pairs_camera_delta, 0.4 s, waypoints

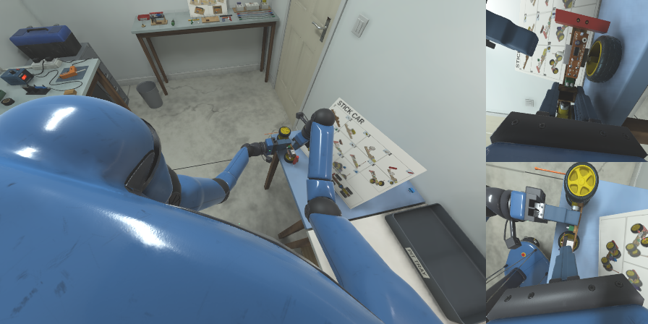R 256 -75 781, -12 34 93, 84 -47 28, 0. L 241 -98 876, 98 -17 10, 0 51 86, 32. Base. Camera 1556, 0 -51 -86

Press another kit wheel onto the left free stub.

R: position x=-1 y=+5 z=+9 rotation rx=+0.0 ry=+0.4 rz=-0.3 grip=+1 | L: position x=+0 y=+1 z=+2 rotation rx=+0.1 ry=+0.0 rz=+0.0 grip=-32 | base forward=+0 left=+0 turn_left=+0.0
